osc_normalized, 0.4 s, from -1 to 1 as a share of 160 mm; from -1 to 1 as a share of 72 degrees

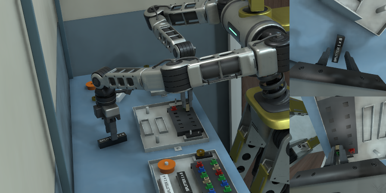R 260 -96 53, 0 0 -100, 100 0 0, 12. L 550 3 44, 0 0 -100, -23 97 0, 46. Base. Camera 579 1427 897, -10 -88 -46, -98 16 -10

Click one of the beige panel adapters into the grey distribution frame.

[0.001, 0.000, -0.063, 0.000, 0.000, 0.000, 0.86, 0.000, 0.000, 0.000, 0.000, 0.000, 0.000, 0.16, 0.000, 0.000, 0.000]
